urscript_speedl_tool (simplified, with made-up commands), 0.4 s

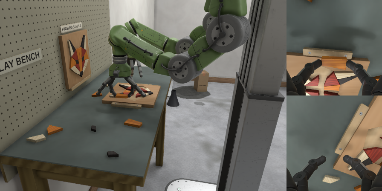R -55 379 1211, 0 100 0, 26 0 -96, 126, tips 18 -104 128, 18 104 128, -18 26 147, -18 -26 147. L -96 383 891, 0 100 -1, -99 0 14, 126, tips 18 98 132, 18 -105 127, -18 -33 147, -18 33 147. Base. Camera 449, 0 39 92, 100 0 0

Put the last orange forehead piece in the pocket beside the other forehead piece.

right: speedl(in_tool([-0.010, -0.117, 0.008, -0.02, 0.00, 1.81]), a=5)
right: rq_move(0)
right: set_thumb([0.000, 0.000, 0.000])
right: set_index([0.000, 0.000, 0.000])
right: set_middle([0.000, 0.000, 0.000])
right: set_ring([0.000, 0.000, 0.000])
left: speedl(in_tool([-0.259, -0.010, 0.013, -0.01, 0.02, 0.13]), a=5)
left: rq_move(0)
left: set_thumb([0.000, 0.000, 0.000])
left: set_index([0.000, 0.000, 0.000])
left: set_middle([0.000, 0.000, 0.000])
left: set_ring([0.000, 0.000, 0.000])
set_base([0.000, 0.000, 0.000])
